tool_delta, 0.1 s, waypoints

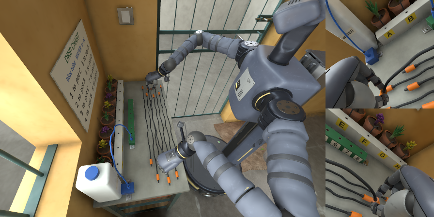R -43 664 765, -6 99 9, -100 -6 -1, 1, tips 15 35 124, 16 58 126, 7 45 63, -10 43 56, -22 42 51. L 48 663 238, 1 100 -3, 96 0 28, 1, tips 15 -35 124, 16 -58 126, 7 -45 62, -10 -43 56, -22 -42 51. Base. Camera 751, 4 75 66, 100 -6 0

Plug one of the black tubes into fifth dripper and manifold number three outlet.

R507488474500523509499t502514496i502485495m500500500r500500500l501499500 L509520477497526499499t502486496i503515495m500500501r500500500l501501501 B500500500
